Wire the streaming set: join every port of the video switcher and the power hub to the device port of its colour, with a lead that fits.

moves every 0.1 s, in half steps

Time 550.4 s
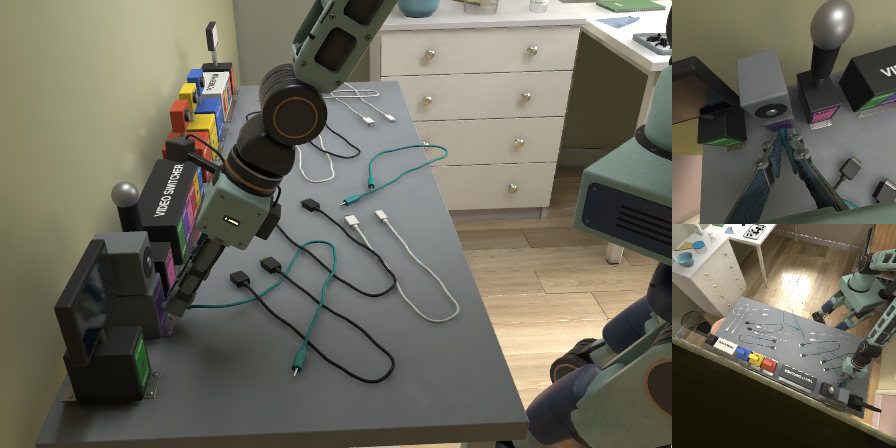C530 R450616402446584497496501600010e541489409

R498500501499502514510
R503500503499502511505
hold
R503502500500500503500
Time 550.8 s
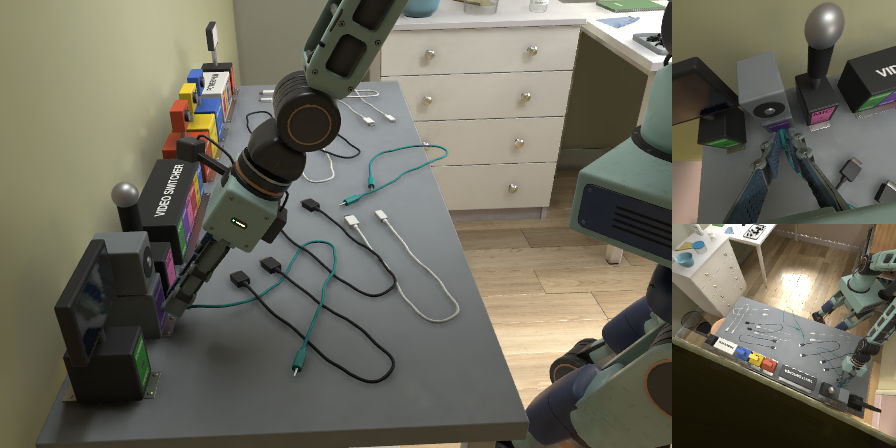C530 R450616403442581497497501600015e543488408

R502500499
hold
hold
R500500500500500500484
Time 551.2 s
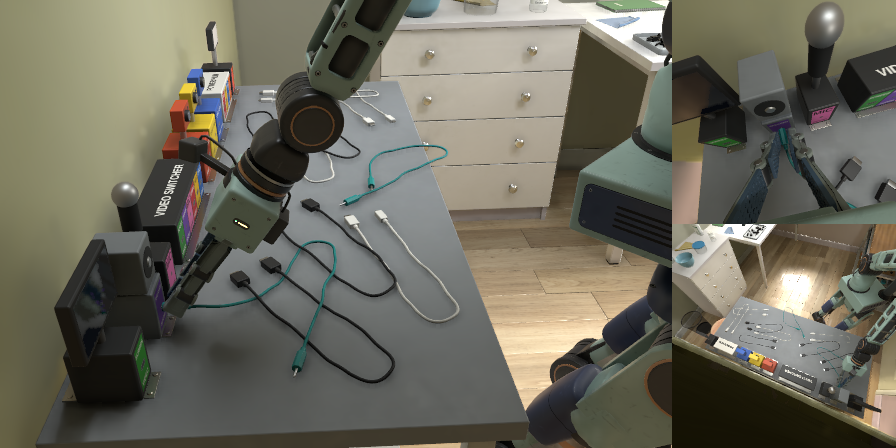C530 R451616403441581497497501600015e543488408

hold
hold
hold
hold
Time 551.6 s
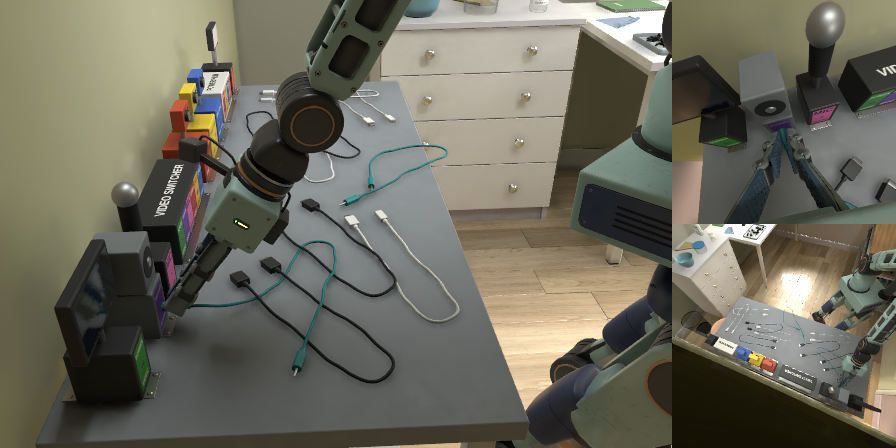C530 R451616403441581497497501600010e543488408

hold
hold
R494500499
R487500500
R482500500
